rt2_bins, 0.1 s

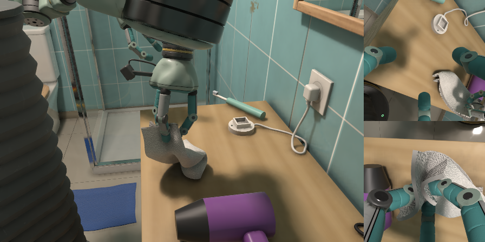R 260 -425 965, -33 -8 -94, 90 27 -34, 7, tips 0 -9 147, 10 5 147, -8 11 145. L 475 -217 1056, 27 -59 -77, 31 -70 64, 75, tips 0 46 147, 40 -23 147, -40 -23 147. Camera -109 -752 1288, 67 53 -51, 61 -79 -2

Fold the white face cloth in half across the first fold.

0 128 128 128 128 128 128 181 128 128 128 128 128 128 128 128 128 128 128 128 128 128 128 119 128 128 128 128 128 128 128 128 128
